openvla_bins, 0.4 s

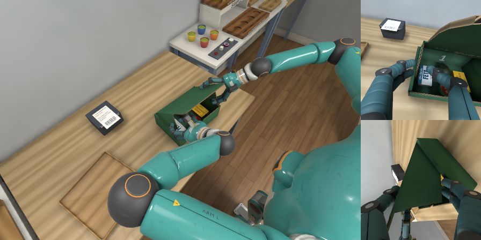R 128 -118 807, -78 37 51, 63 51 59, 85, tips 0 -52 146, 12 50 147, -12 51 146. L -10 16 710, -58 -23 78, 67 -68 30, 23, tips 0 20 145, 12 -18 146, -12 -22 146. Base. Camera 1564, -1 -56 -83

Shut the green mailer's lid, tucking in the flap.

128 128 129 129 127 129 180 128 128 128 128 129 128 128 128 128 126 152 97 101 136 146 49 128 128 128 128 128 128 128 131 128 128 128 128
